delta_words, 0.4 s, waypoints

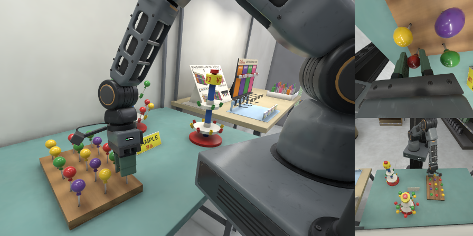R -112 289 403, 12 98 -19, -56 22 80, 27. Base. Camera 365, 2 34 94, 100 -7 0

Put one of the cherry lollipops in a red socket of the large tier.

R right 7 up 26 away 5 tipaway 0 close 5 B500500500
